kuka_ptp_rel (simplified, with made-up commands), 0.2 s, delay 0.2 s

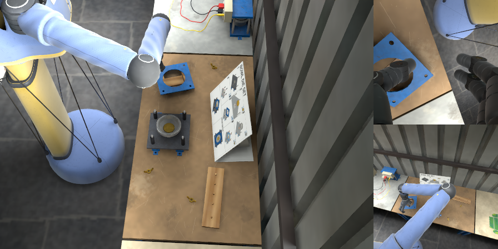R joints 90 38 -113 121 -64 2 22, 531 -113 175, -23 14 -96, -82 50 27, 68, tips 0 -46 177, 15 44 178, -15 45 178. Torso joints 937. Base. Camera 619 -1520 1811, 4 53 -84, 100 -9 -1

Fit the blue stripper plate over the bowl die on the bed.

GRIP(67.8)
SET_base({forward 16.9, left 34.8, turn_left -1.10})
